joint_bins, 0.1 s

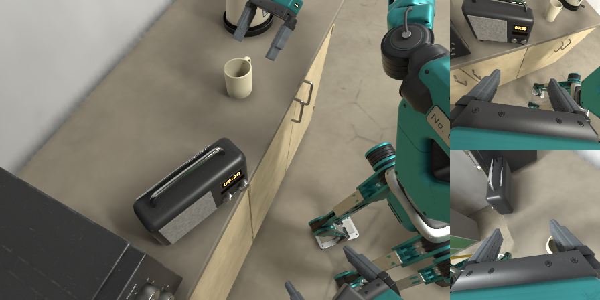R joints 66 125 -46 127 -48 55 -19, 329 -379 240, 65 35 -68, 44 -90 -4, 94. L joints 67 50 -36 115 -71 85 -14, 400 114 220, 8 -73 -68, -98 -18 8, 94. Torso joints 166. Camera 514 155 723, -7 -51 -86, -95 29 -10

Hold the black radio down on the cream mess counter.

128 128 128 128 128 128 128 146 128 128 128 128 128 128 128 146 128
